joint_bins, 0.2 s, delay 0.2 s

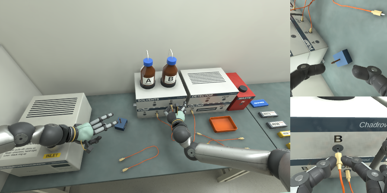R joints 29 43 -82 101 53 -46 127, 606 -212 142, 92 -8 -39, -4 -99 11, 4, tips 0 -11 144, 23 78 145, 0 10 146, -23 79 145. L joints 69 71 -103 123 -22 -9 65, 457 162 182, 33 -59 -73, -36 64 -68, 39, tips 0 29 129, 23 -98 133, 0 -28 130, -23 -102 129. Torso joints 853. Base. Camera 133 -7 798, 66 -6 -75, -10 -100 0

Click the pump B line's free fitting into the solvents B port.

132 127 126 124 123 127 133 0 128 128 128 128 128 128 128 128 128 128 128 128 128 127 128 127 128 128 128 81 128 128 128 128 128 128 128 128 128 128 128 128 129 128 128 128
